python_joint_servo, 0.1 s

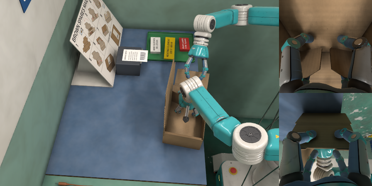R joints 47 48 -33 105 88 -73 -75, 478 -133 904, 12 66 -74, -62 63 46, 54, tips 0 -34 123, 34 0 123, 0 33 124, -34 0 123. L joints 82 18 -77 66 95 -65 -84, 496 -51 806, -6 -35 -94, 80 55 -25, 69, tips 0 41 123, 40 0 123, 0 -41 123, -42 0 123. Torso joints 381. Base. Camera 641 736 1821, 5 -64 -77, -100 -7 0
right.servo_j([0.825, 0.831, -0.573, 1.839, 1.527, -1.272, -1.311])
right.gripper.move(0.054)
right.move_thumb(0.000, -0.034, 0.123)
right.move_index(0.034, 0.000, 0.123)
right.move_middle(0.000, 0.033, 0.124)
right.move_ring(-0.034, 0.000, 0.123)
left.servo_j([1.424, 0.315, -1.352, 1.159, 1.661, -1.129, -1.458])
left.gripper.move(0.069)
left.move_thumb(0.000, 0.041, 0.123)
left.move_index(0.040, 0.000, 0.123)
left.move_middle(0.000, -0.041, 0.123)
left.move_ring(-0.042, 0.000, 0.123)
torso.move(0.381)
base.move(0.000, 0.000, 0.000)

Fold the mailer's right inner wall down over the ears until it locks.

right.servo_j([0.897, 0.767, -0.609, 1.815, 1.491, -1.279, -1.243])
right.gripper.move(0.053)
left.servo_j([1.415, 0.311, -1.353, 1.146, 1.664, -1.130, -1.466])
left.gripper.move(0.077)
left.move_thumb(0.000, 0.049, 0.124)
left.move_index(0.048, 0.000, 0.124)
left.move_middle(0.000, -0.041, 0.124)
left.move_ring(-0.041, 0.000, 0.123)
